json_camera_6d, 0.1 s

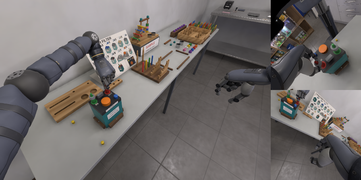R 334 23 438, 0 70 72, -60 -57 55, 17, tips 15 24 124, 15 70 125, 7 43 74, -10 40 66, -22 39 60. L -152 -24 606, 0 70 72, -60 -58 56, 12, tips 16 -28 125, 15 -65 125, 7 -45 62, -10 -43 56, -22 -42 51. Base. Head -6 46. Camera 622, 0 -70 -72
{"right": {"position": [0.334, 0.023, 0.438], "rotation": [-0.797, 0.432, -0.423, -0.604, -0.574, 0.552], "gripper": 0.017, "thumb": [0.015, 0.024, 0.124], "index": [0.015, 0.070, 0.125], "middle": [0.007, 0.043, 0.074], "ring": [-0.010, 0.040, 0.066], "little": [-0.022, 0.039, 0.060]}, "left": {"position": [-0.152, -0.024, 0.606], "rotation": [-0.804, 0.427, -0.415, -0.595, -0.579, 0.558], "gripper": 0.012, "thumb": [0.016, -0.028, 0.125], "index": [0.015, -0.065, 0.125], "middle": [0.007, -0.045, 0.062], "ring": [-0.010, -0.043, 0.056], "little": [-0.022, -0.042, 0.051]}, "base": [0.000, 0.000, 0.000], "head": [-0.100, 0.799]}

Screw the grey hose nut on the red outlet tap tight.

{"right": {"position": [0.334, 0.023, 0.437], "rotation": [-0.797, 0.432, -0.422, -0.604, -0.575, 0.552], "gripper": 0.018, "thumb": [0.015, 0.025, 0.124], "index": [0.015, 0.070, 0.125], "middle": [0.006, 0.043, 0.074], "ring": [-0.010, 0.040, 0.066], "little": [-0.022, 0.039, 0.060]}, "left": {"position": [-0.152, -0.023, 0.606], "rotation": [-0.622, 0.561, -0.546, -0.783, -0.449, 0.431], "gripper": 0.015, "thumb": [0.016, -0.025, 0.125], "index": [0.014, -0.068, 0.125], "middle": [0.007, -0.045, 0.062], "ring": [-0.010, -0.043, 0.056], "little": [-0.021, -0.041, 0.051]}, "base": [0.000, 0.000, 0.000], "head": [-0.103, 0.798]}
